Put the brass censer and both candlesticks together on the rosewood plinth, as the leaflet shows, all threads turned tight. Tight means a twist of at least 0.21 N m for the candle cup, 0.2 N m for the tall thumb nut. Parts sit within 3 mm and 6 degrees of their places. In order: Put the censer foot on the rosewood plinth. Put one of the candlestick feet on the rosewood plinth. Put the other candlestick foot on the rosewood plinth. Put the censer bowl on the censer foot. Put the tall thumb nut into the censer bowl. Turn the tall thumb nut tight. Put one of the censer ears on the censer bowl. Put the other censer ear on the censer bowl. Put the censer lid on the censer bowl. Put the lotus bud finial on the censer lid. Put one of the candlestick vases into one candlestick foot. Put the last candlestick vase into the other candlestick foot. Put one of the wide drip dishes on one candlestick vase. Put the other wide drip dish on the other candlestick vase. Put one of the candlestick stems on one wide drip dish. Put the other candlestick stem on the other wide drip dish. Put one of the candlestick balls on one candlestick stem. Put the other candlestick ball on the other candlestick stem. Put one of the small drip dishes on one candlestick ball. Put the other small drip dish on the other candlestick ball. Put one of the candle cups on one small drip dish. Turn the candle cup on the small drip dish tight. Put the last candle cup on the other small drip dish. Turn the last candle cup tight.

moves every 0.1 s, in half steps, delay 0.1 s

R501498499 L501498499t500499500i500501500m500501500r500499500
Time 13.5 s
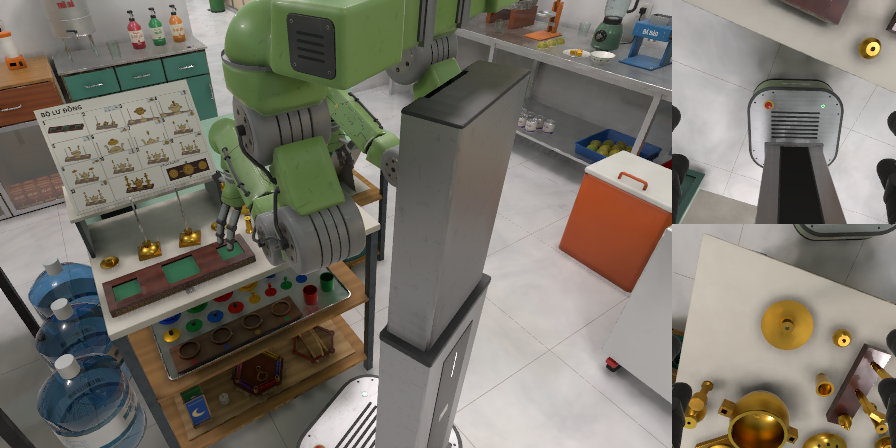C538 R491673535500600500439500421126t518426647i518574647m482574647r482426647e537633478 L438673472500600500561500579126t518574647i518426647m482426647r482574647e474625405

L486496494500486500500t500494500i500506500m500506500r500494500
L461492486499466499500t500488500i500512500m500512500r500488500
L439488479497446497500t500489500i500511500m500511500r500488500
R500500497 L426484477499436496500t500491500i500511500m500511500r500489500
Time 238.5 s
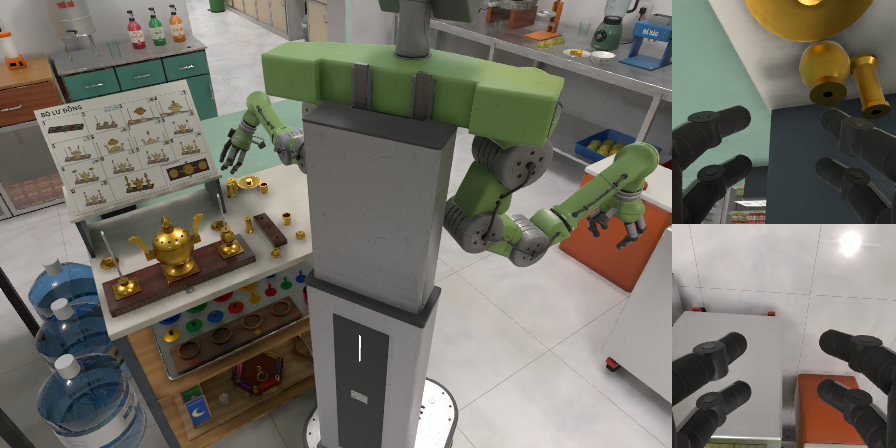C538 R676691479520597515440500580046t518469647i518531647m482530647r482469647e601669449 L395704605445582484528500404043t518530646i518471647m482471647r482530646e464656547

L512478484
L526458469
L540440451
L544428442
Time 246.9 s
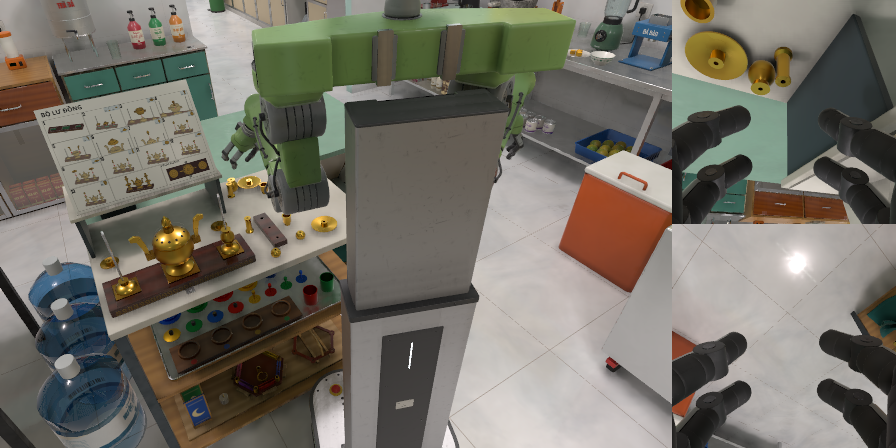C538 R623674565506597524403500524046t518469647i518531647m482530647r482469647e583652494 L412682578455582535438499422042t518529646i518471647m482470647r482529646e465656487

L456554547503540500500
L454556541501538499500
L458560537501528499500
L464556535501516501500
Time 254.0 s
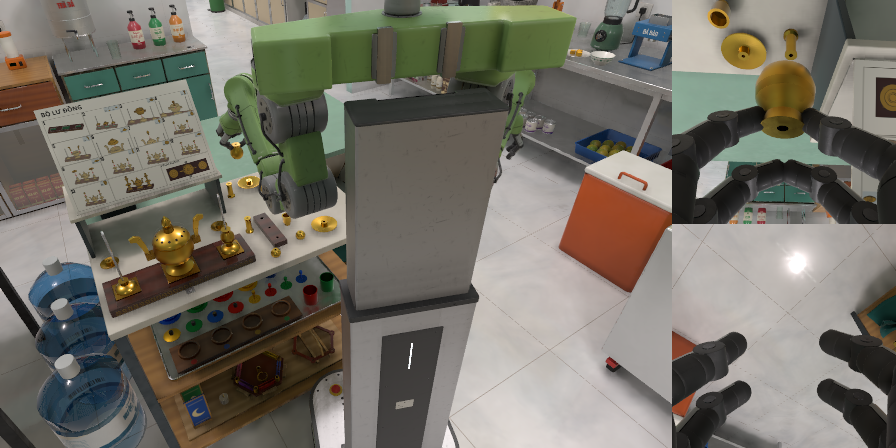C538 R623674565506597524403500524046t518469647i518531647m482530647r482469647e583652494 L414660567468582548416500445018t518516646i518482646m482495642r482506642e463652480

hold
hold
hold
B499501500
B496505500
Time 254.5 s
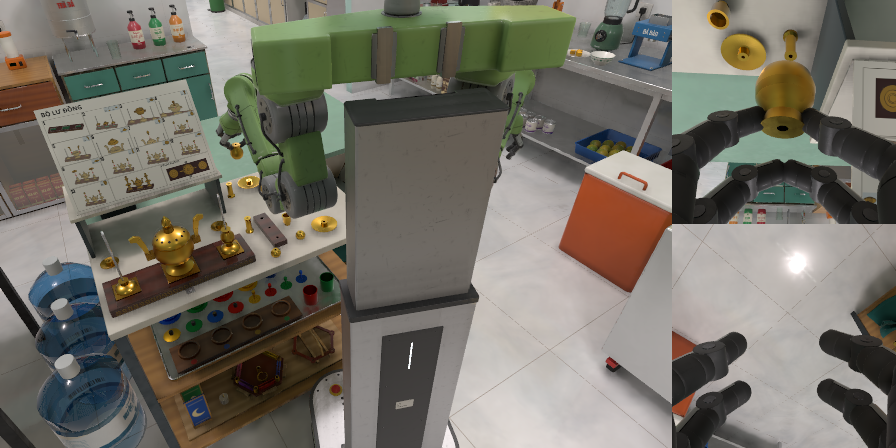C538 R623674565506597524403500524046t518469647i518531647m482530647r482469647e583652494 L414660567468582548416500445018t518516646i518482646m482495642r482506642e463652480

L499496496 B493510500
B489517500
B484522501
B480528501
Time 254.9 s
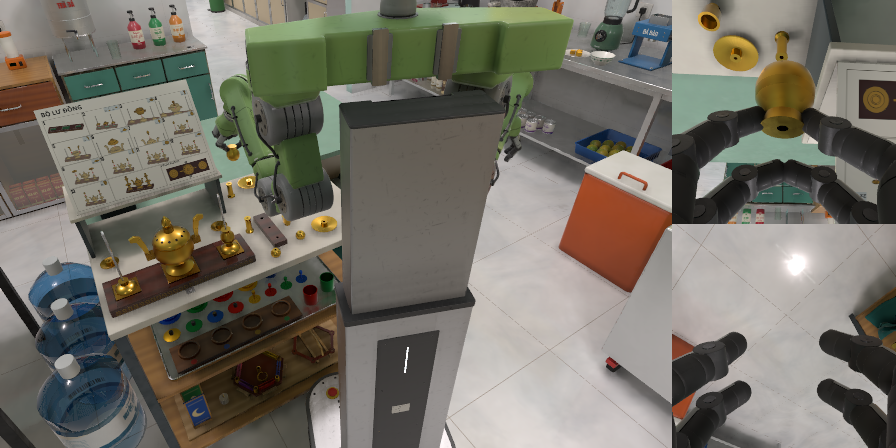C538 R620674562506597523403500524046t518469647i518531647m482530647r482469647e580652491 L411660564468582548416499445018t518516646i518482646m482495642r482506642e460652477

B476533501
B473538500
B470542501
B467546501
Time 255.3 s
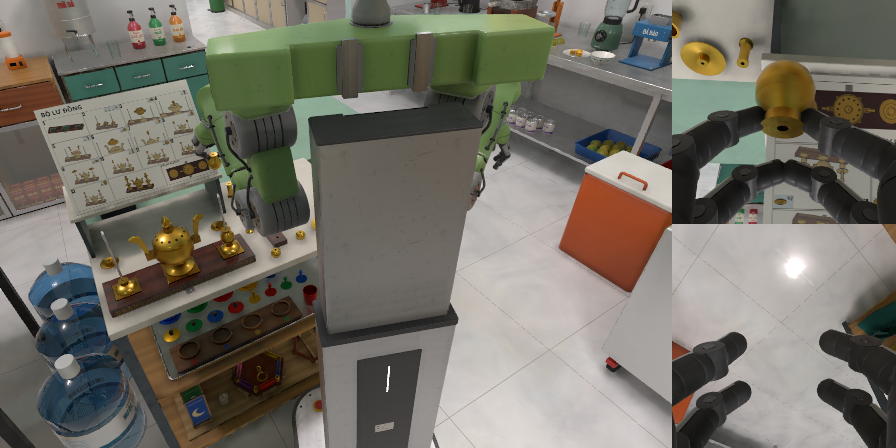C538 R607674549506597524403500524046t518469647i518531647m482530647r482469647e569652479 L398660550468582548417500445018t518516646i518482646m482495642r482506642e449652465

B465549501
B462553501
B460556501
B458559501
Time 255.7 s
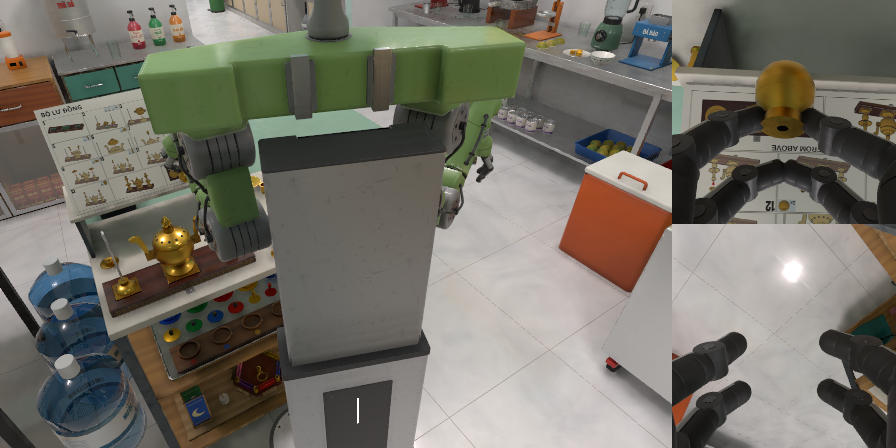C538 R589674531506597524403500524046t518469647i518531647m482530647r482469647e552652462 L380660532468582548417500445018t518516646i518482646m482495642r482506642e432652447

B457561501
B456562501
B456562501
B456562502
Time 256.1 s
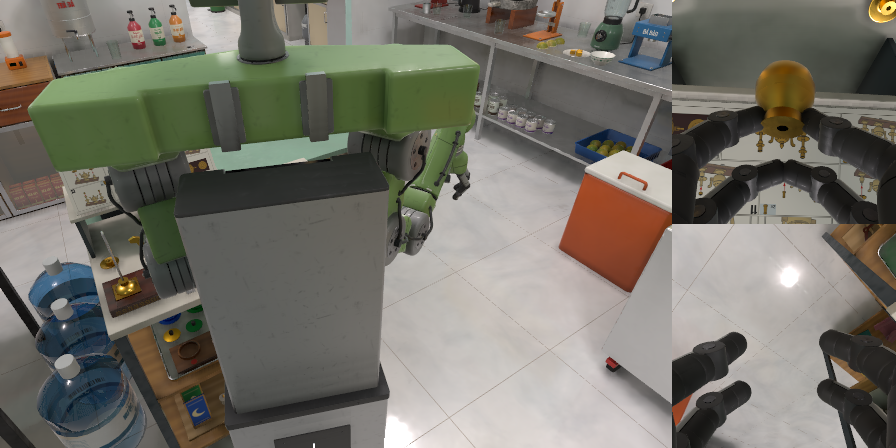C538 R567674508506597524403500523046t518469647i518531647m482530647r482469647e531652440 L358660508468582548417500444018t518516646i518482646m482495642r482506642e411652425

B456562502
Lt500478490 B456562501
B457560501
B458558501
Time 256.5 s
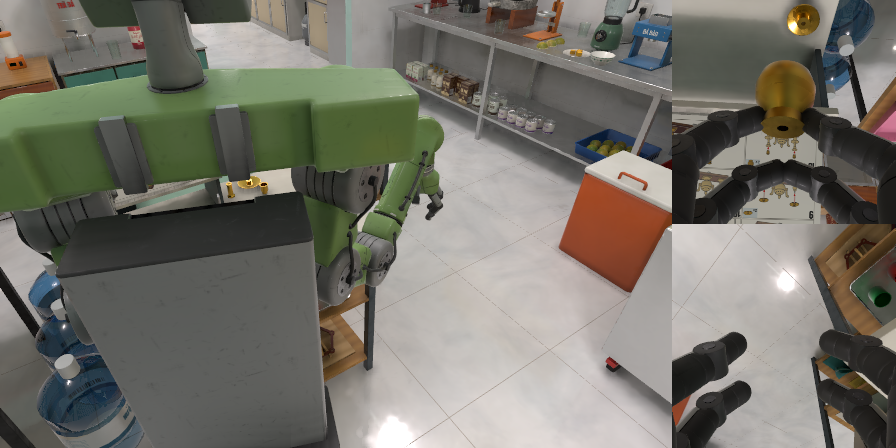C538 R545674486506597524403500523046t518469647i518531647m482530647r482469647e509652417 L336660485468582547417500444018t518516646i518482646m482495642r482506642e389652402

B460556501
B462553501
B465549501
B468545501
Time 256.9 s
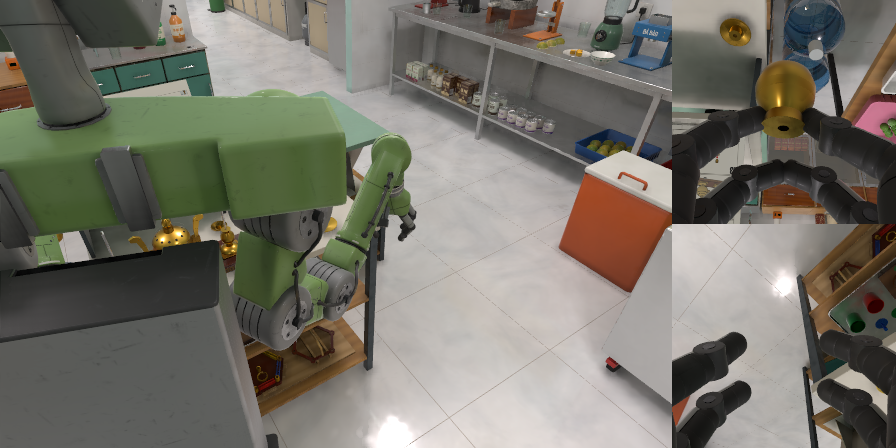C538 R525673465506597524403500523046t518469647i518531647m482530647r482469647e489652396 L316660464468582547417500444018t518516646i518483646m482495642r482506642e369652381

B471542501
B474537501
B477532501
B481527500
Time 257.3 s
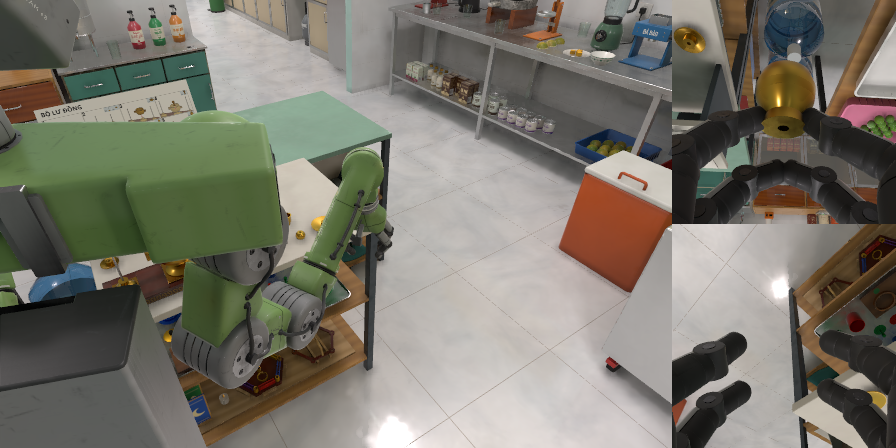C538 R511673451506597524403500522046t518469647i518531647m482530647r482469647e474652381 L302660449468582547417500444018t518516646i518483646m482495642r482506642e354652365

B484522500
B488516500
B493510501
hold
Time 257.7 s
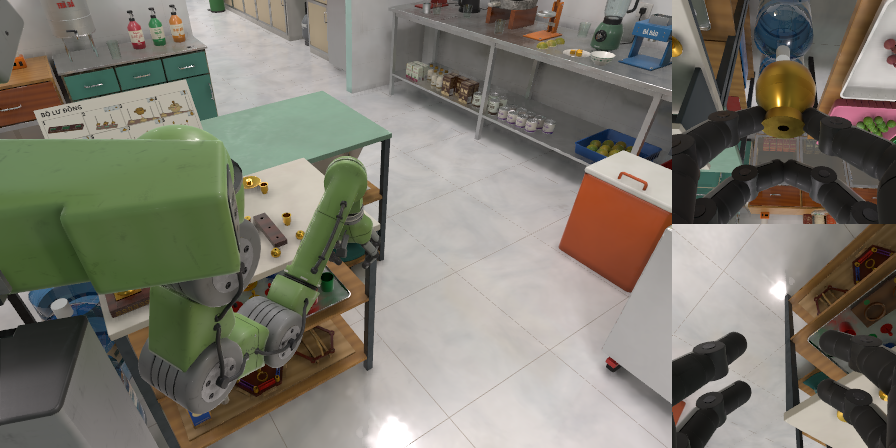C538 R504673443506597524403500522046t518469647i518531647m482530647r482469647e467652372 L295660441468582547418500443018t518516646i518483646m482495642r482506642e346652356

hold
hold
hold
hold
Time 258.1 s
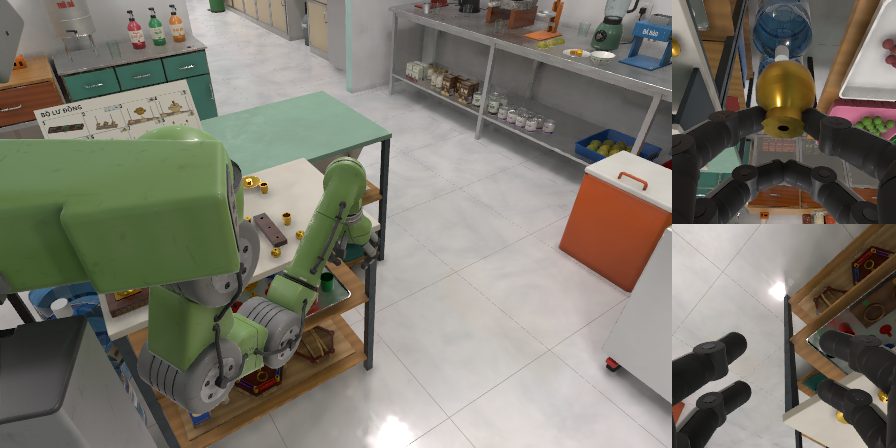C538 R504674444505597524402500522046t518469647i518531647m482530647r482469647e466652372 L295660442467582547418500443018t518516646i518483646m482495642r482506642e345652355

L499496493
hold
hold
hold
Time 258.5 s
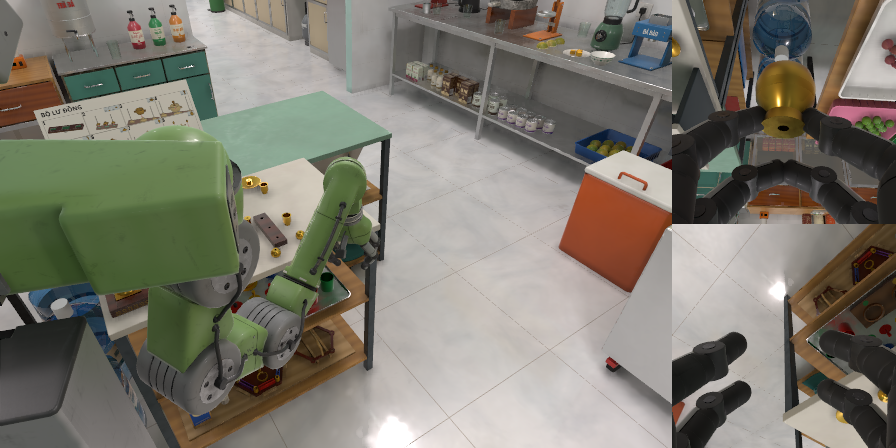C538 R503673443506597524402500522046t518469647i518531647m482530647r482469647e466652372 L294660441467582547418500443018t518516646i518483646m482495642r482506642e346652355

hold
hold
L520492504500514500500
L539486514501526499500
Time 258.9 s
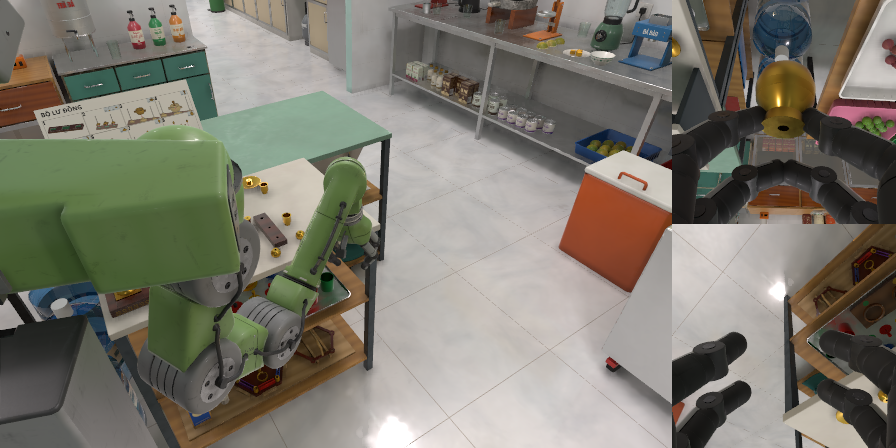C538 R504674443505597524402500522046t518469647i518531647m482530647r482469647e465652372 L295660441468582547417500444018t518516646i518483646m482495642r482506642e345652355

L564482526501530499500
L579482534501528499500
L590484541500528497500
L591484542500530497500
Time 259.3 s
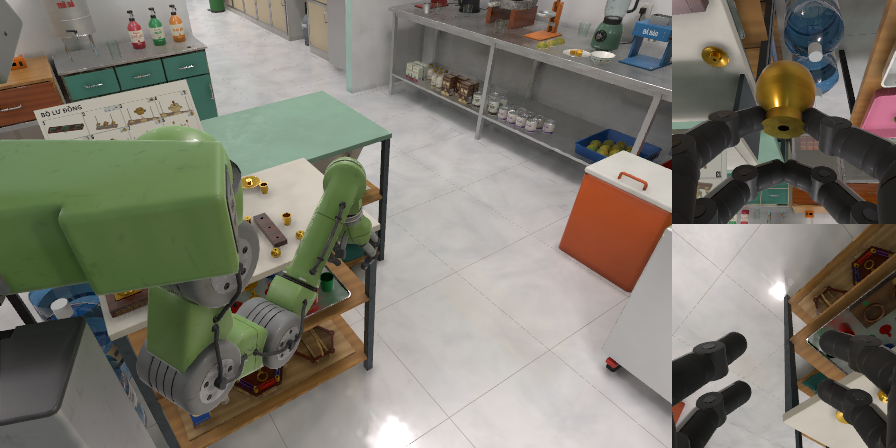C538 R504674443506597524402500522046t518469647i518531647m482530647r482469647e465652372 L311657449480582554407501464018t518516646i518483646m482495642r482506642e347651358

L593484541500532497500
L591486539502534496500
L591482539502536496500
L588474539503536497500
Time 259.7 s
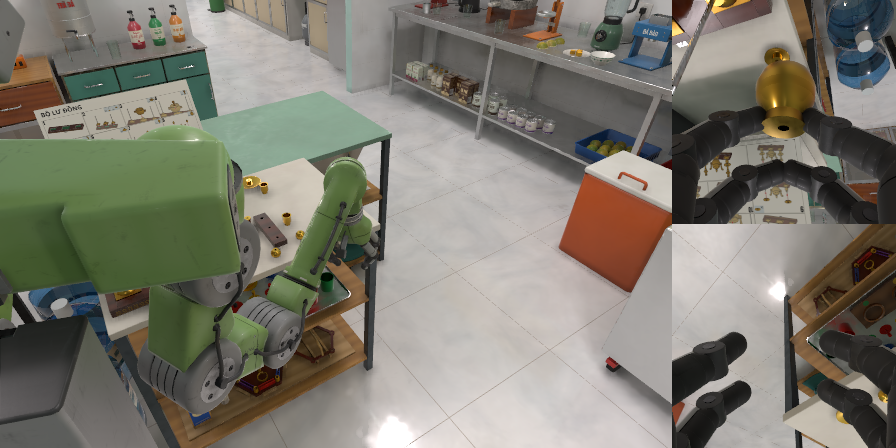C538 R504674443506597524402500522046t518469647i518531647m482530647r482469647e465652372 L328655458493582557401503484018t518516646i518483646m482495642r482506642e349650361

L583460539501532499500
L577454536500530497500
L562468528500524497500
L546492518500518497500
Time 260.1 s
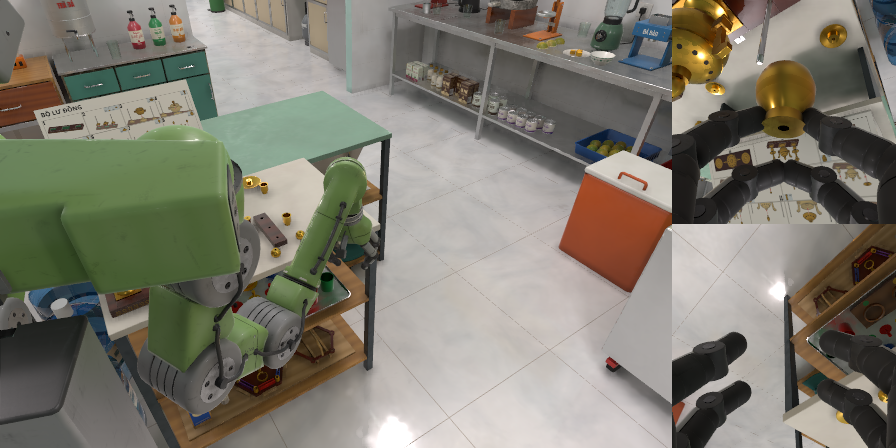C538 R504674443506597524402500522046t518469647i518531647m482530647r482469647e465652372 L345648467507582557400504507018t518516646i518483646m482495642r482506642e351645370

L524516508
L508526500501504499500
L499520496
hold
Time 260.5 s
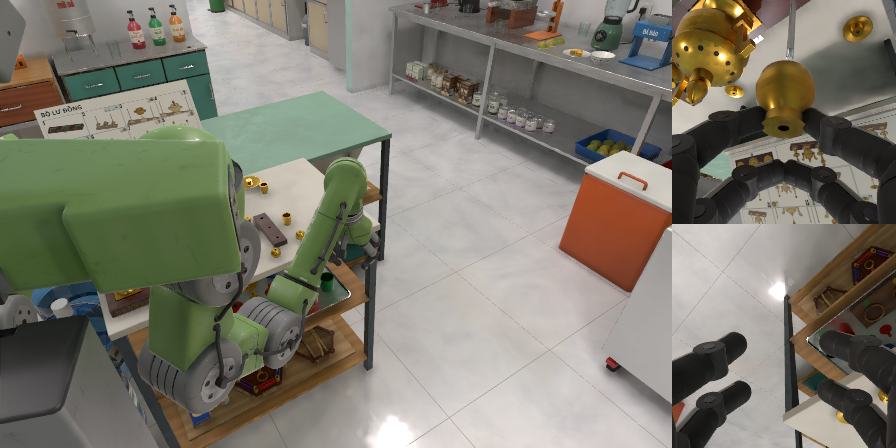C538 R504674443505597524402500522046t518469647i518531647m482530647r482469647e465652372 L350652469511582557401505513018t518516646i518483646m482495642r482506642e352646371

hold
hold
L500504497500500503500
L499510496
L499510496
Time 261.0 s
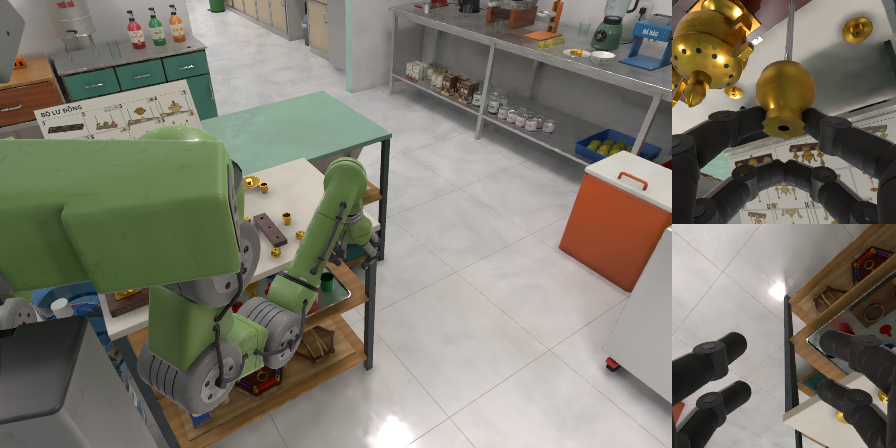C538 R504674443505597524402500522046t518469647i518531647m482530647r482469647e465652372 L349653469511582557401504513018t518516646i518483646m482495642r482506642e352646371

L499506496
L500506497
L500508497
L499506499
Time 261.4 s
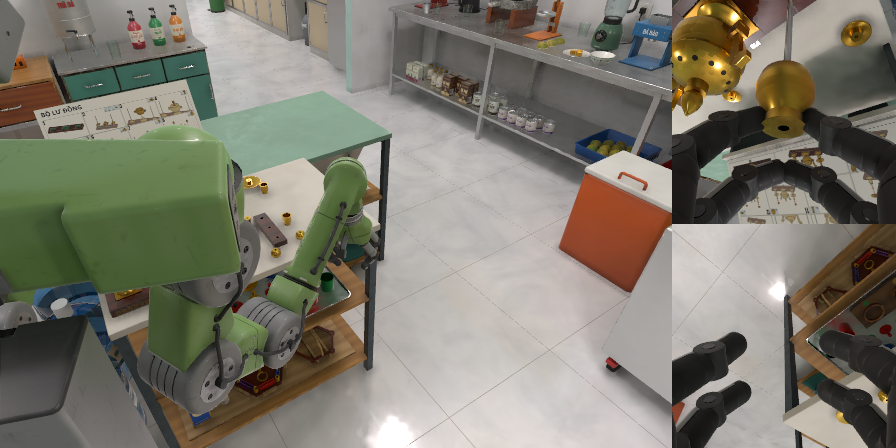C538 R504674443505597524402500522046t518469647i518531647m482530647r482469647e465652372 L350656469510582557401504513018t518516646i518483646m482495642r482506642e352648370

L497504497
L499502496
L499500496499500501500
hold
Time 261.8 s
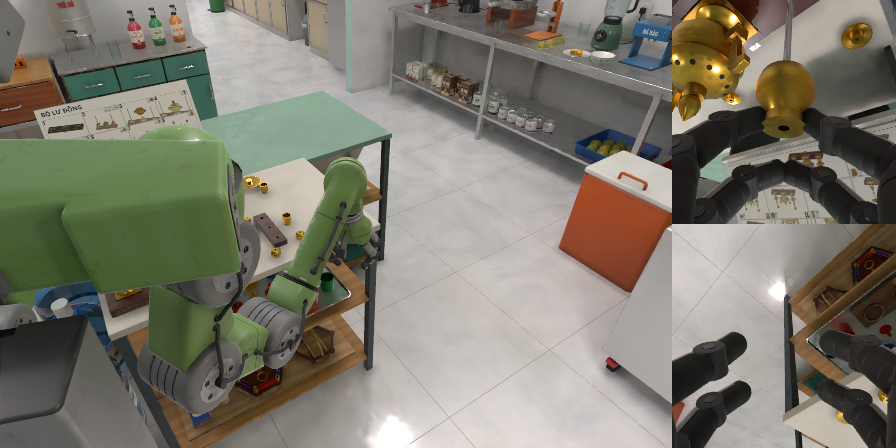C538 R504674443505597524402500522046t518469647i518531647m482530647r482469647e465652372 L349657469510582557401504513018t518516646i518483646m482495642r482506642e352648369

hold
hold
hold
hold
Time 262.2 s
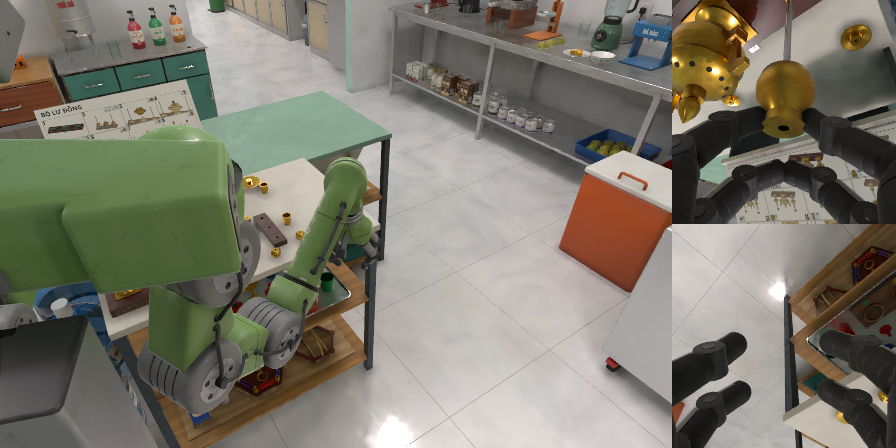C538 R504674443505597524402500522046t518469647i518531647m482530647r482469647e465652372 L349657469510582556401503513018t518516646i518483646m482495642r482506642e352648369

L497496497
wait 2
Li499536479
hold
L499502496
L499514496
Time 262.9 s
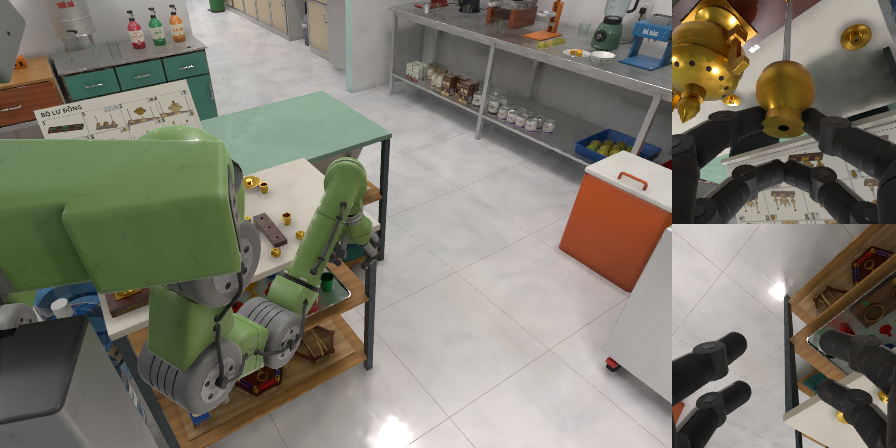C538 R504674443505597524402500522046t518469647i518531647m482530647r482469647e465652372 L349657469510582556401503513018t518516646i518483646m482495642r482506642e352648370

L499536496
L497560497
L497574497
L497580497
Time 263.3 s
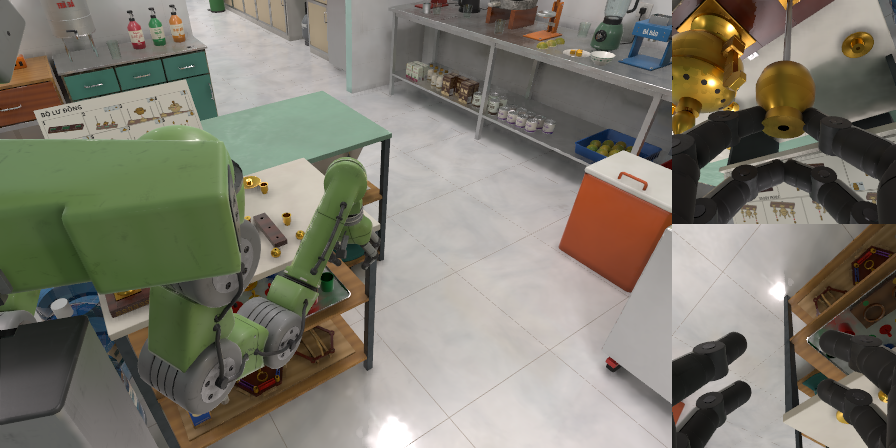C538 R504674443505597524402500522046t518469647i518531647m482530647r482469647e465652372 L349664469510582556401503513018t518516646i518483646m482495642r482506642e353651367

L499580496
L499578496
L499580496
L499578499
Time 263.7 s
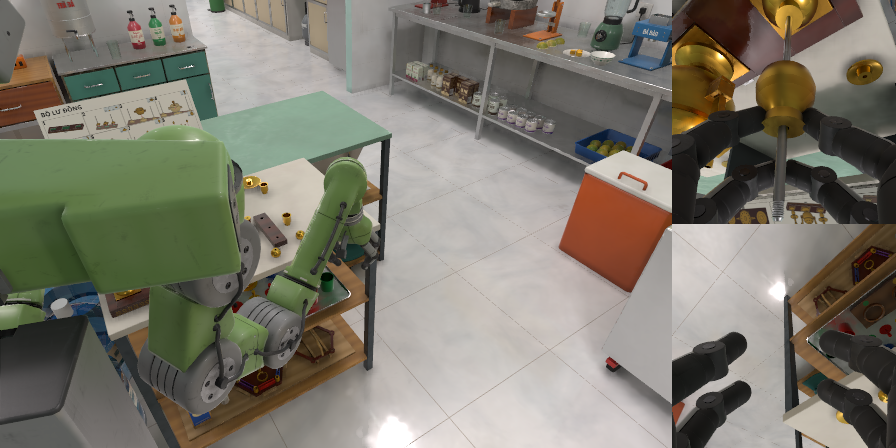C538 R504674443505597524402500522046t518469647i518531647m482530647r482469647e465652372 L349681469510582556401503513018t518516646i518483646m482495642r482506642e353657362

L500566497
L499542496
L499524496
L497512497
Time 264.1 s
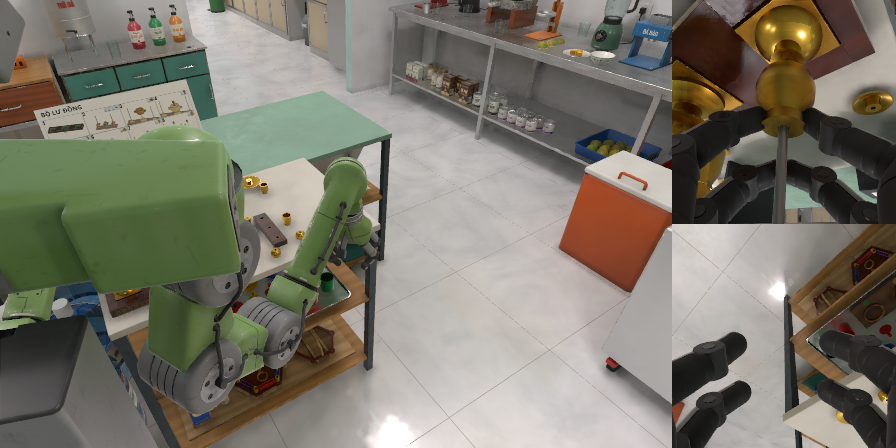C538 R504674443505597524402500522046t518469647i518531647m482530647r482469647e465652372 L349695469510582556401503513018t518516646i518483646m482495642r482506642e354661359

L500506497
L500502497
hold
hold
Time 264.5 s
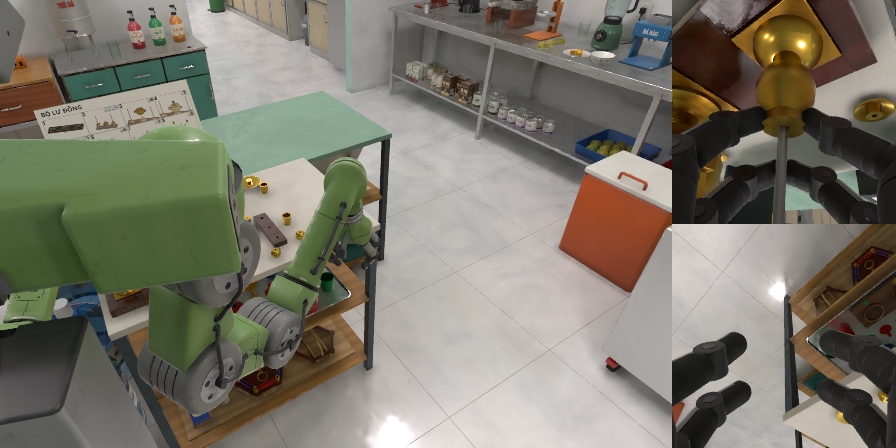C538 R504674443505597524402500522046t518469647i518531647m482530647r482469647e465652372 L349697469510582556401503513018t518516646i518483646m482495642r482506642e354662359

Lt500488496i500520492m500511495r500489495
Lt501500500i500501500m500501500r500499500
Lt500501500i500499500m500499500r500501500
Lt500501500i500498500m500499500r500501500e500510500
Lt500502499i500499499m500498499r500501499
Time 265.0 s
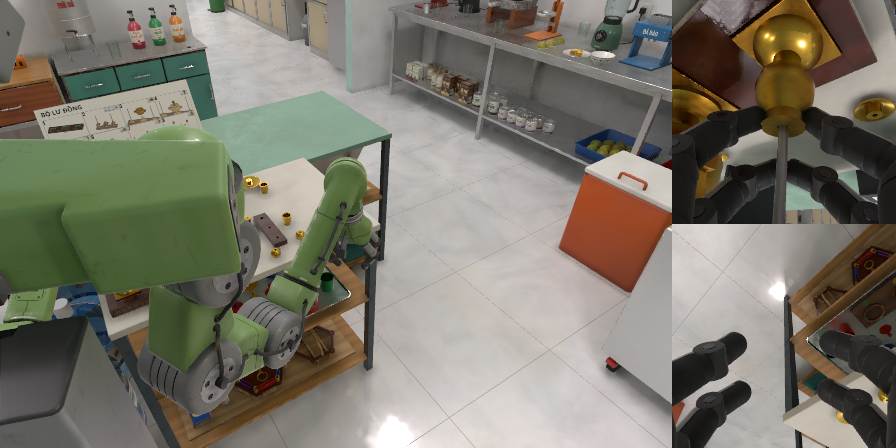C538 R504674443505597524402500522046t518469647i518531647m482530647r482469647e465652372 L349697469510582556401503513021t519518646i518481647m482494643r482507643e354662359

Lt500502500i500498500m500498500r500502500
Lt500509500i500492500m500486502r500513502
Lt500509501i500491500m500483504r500517504
L499498499i500494500m500484503r500516503
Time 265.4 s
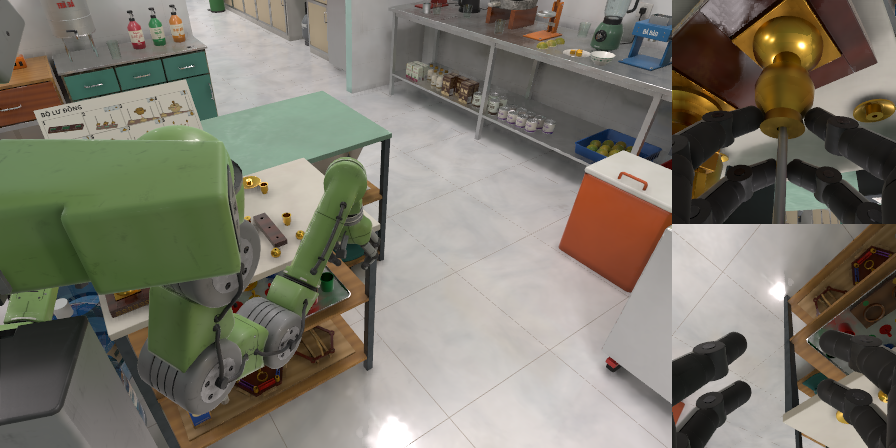C538 R504674443505597524402500522046t518469647i518531647m482530647r482469647e466652372 L349697469510582556401503513028t519522646i518478647m482490643r482511643e354662359

Lm500490502r500510502
Lm500494501
hold
L498488491
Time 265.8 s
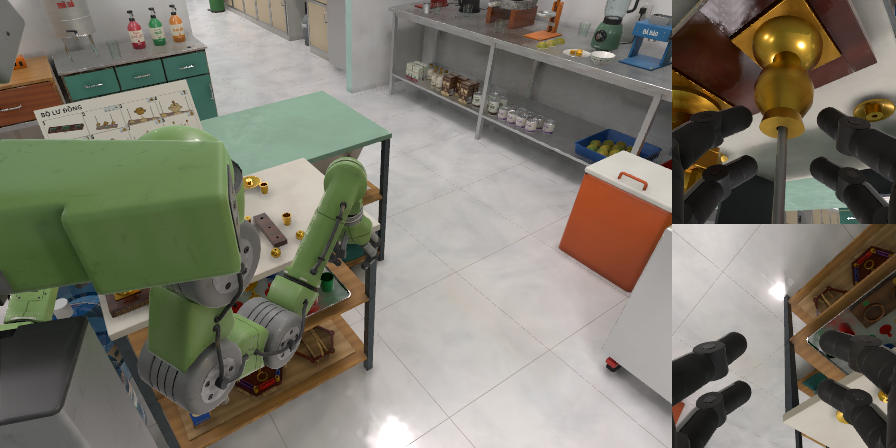C538 R504674443505597524402500522046t518469647i518531647m482530647r482469647e466652372 L349697469510582556401503513041t519528647i518472647m482474646r482527646e354662359

L496470477r500501500
L492446461
L489428448
L489414451
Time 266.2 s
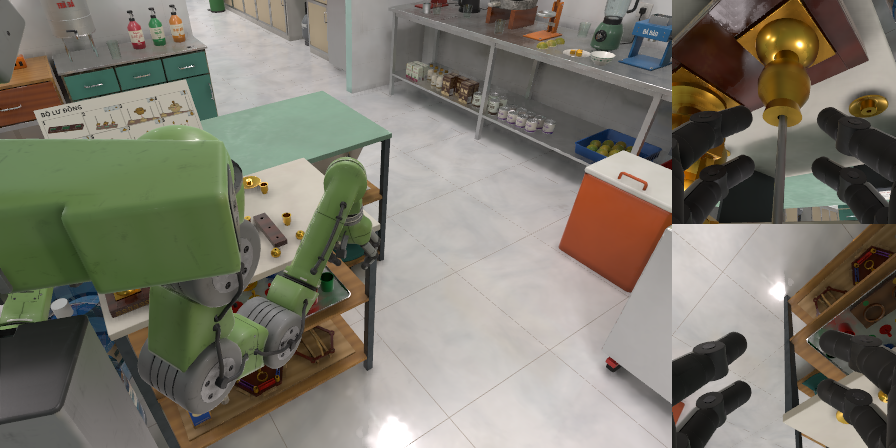C538 R504674443505597524402500522046t518469647i518531647m482530647r482469647e466652372 L348692465510582556401503513041t519528647i518472647m482472646r482528646e354662356

L492404467
L498396491500500500500
L501396513
L504402534
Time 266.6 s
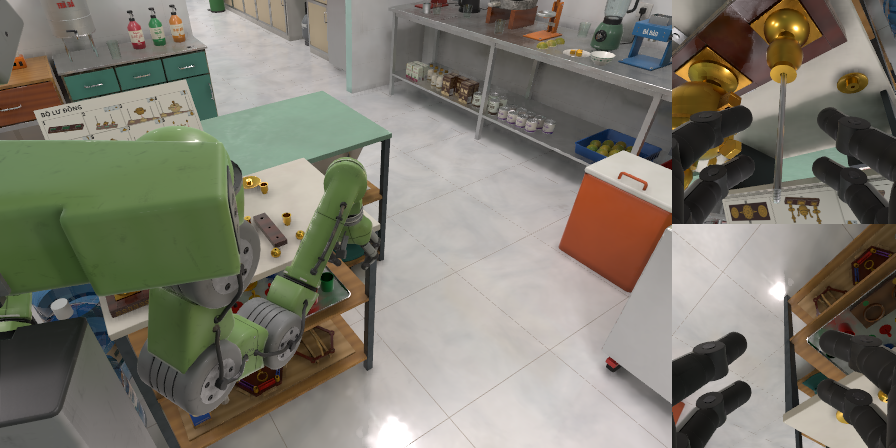C538 R504674443505597524402500522046t518469647i518531647m482530647r482469647e466652372 L347673458510582557401503512041t519528647i518472647m482472646r482528646e353658356

L504416553
L504448561
L501492561
L500520554
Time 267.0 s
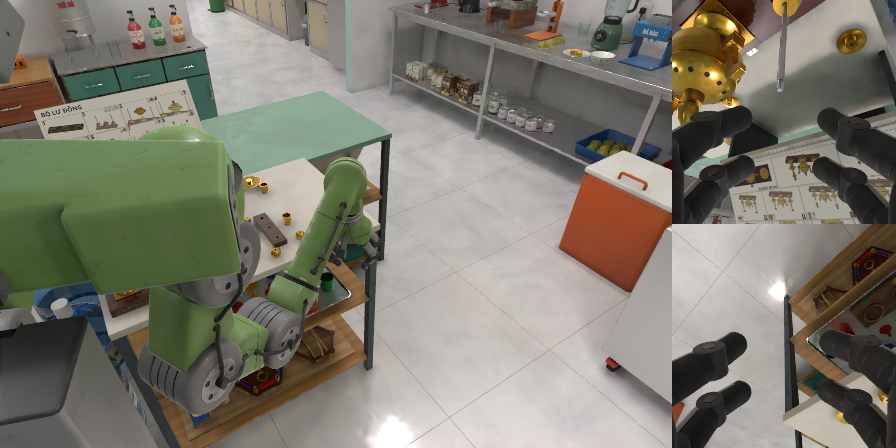C538 R504674443505597524402500522046t518469647i518531647m482530647r482469647e465652372 L348657470510582556401503513041t519528647i518472647m482472646r482528646e351648373

L501526540
L500520524
L500510508
hold
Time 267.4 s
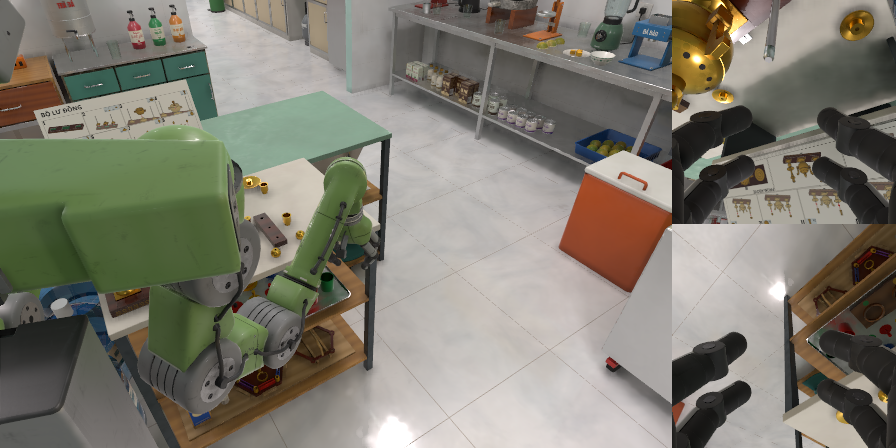C538 R504674443505597524402500522046t518469647i518531647m482530647r482469647e465652372 L348661477510582556401503513041t519528647i518472647m482472646r482528646e351648376

hold
hold
L499500499
L499502499
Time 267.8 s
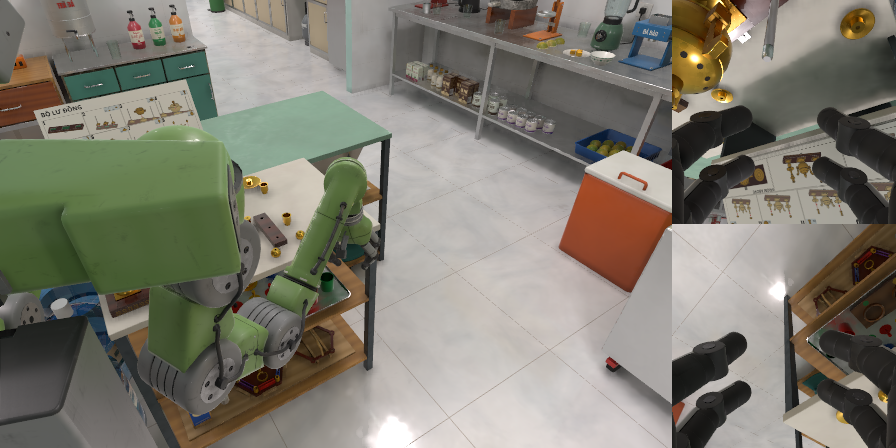C538 R504674443505597524402500522046t518469647i518531647m482530647r482469647e465652372 L348661478510582557401503513041t519528647i518472647m482472646r482528646e351648376

hold
L499500499
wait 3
B501499500
B503496500
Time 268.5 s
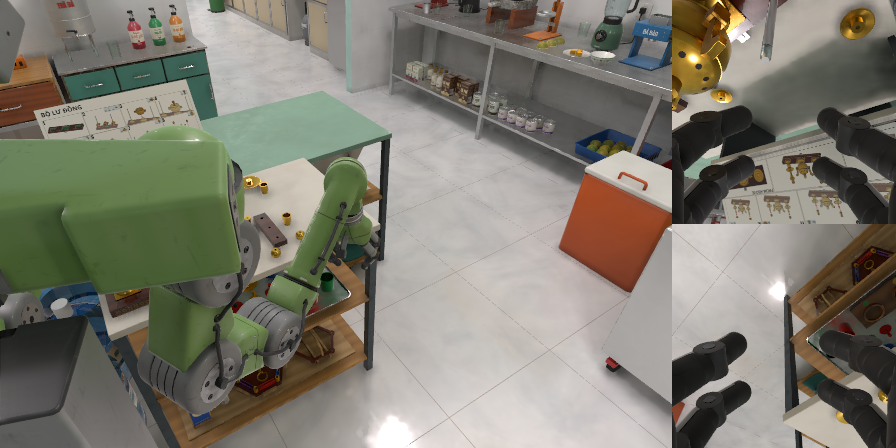C538 R504674443505597524402500522046t518469647i518531647m482530647r482469647e465652372 L348662478510582557401503513041t519528647i518472647m482472646r482528646e351648376

B505491500
B508486500
B512481500
B515477500
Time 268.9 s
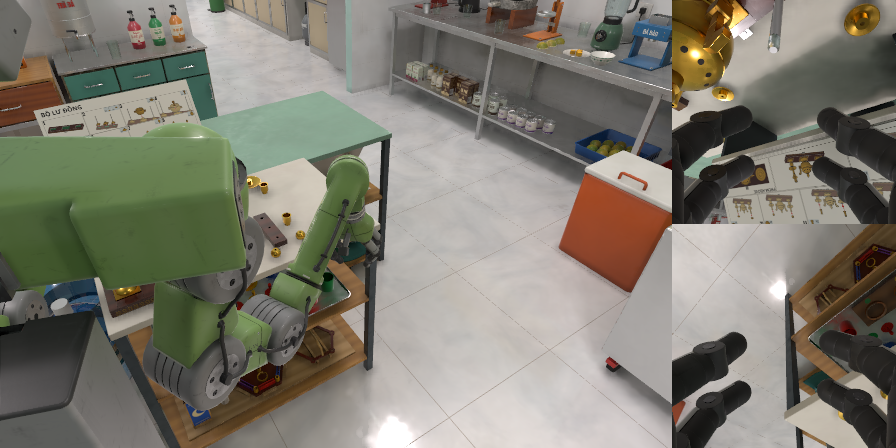C538 R507673446506597524402500522046t518469647i518531647m482530647r482469647e470652376 L350661481510582557401503513041t519528647i518472647m482472646r482528646e356648380

B517472499
B520467499
B523463500
B525460500
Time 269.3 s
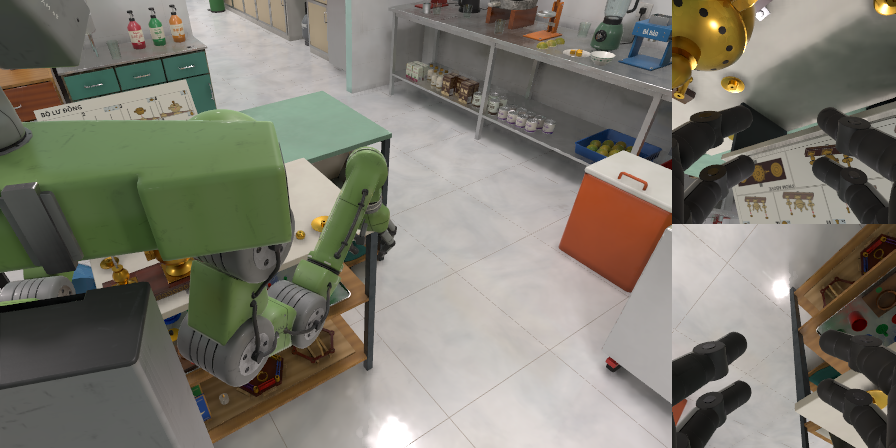C538 R516674455506597524403500522046t518469647i518531647m482530647r482469647e478652383 L360662490510582557401503513041t519528647i518472647m482472646r482528646e363648388

B527456499
B530452499
B532448500
B534446500
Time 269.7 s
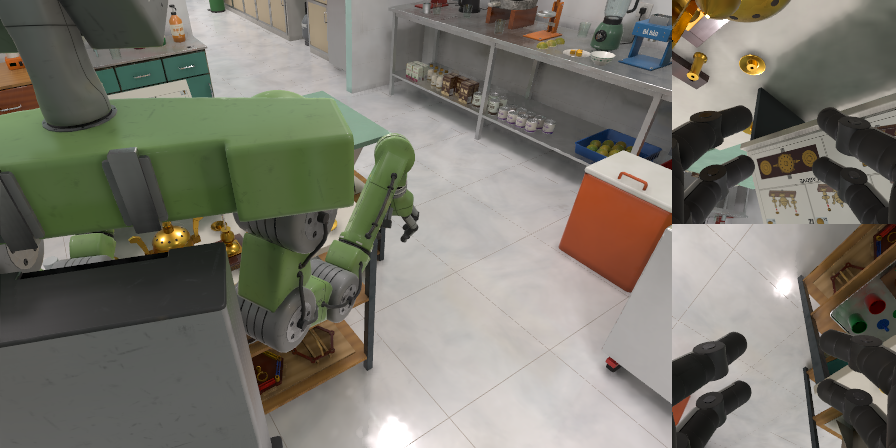C538 R531673469506597524403500522046t518469647i518531647m482530647r482469647e493652398 L375661504510582557401503513041t519528647i518472647m482472646r482528646e379648402

B535443499
B537441499
B538438499
B539437499
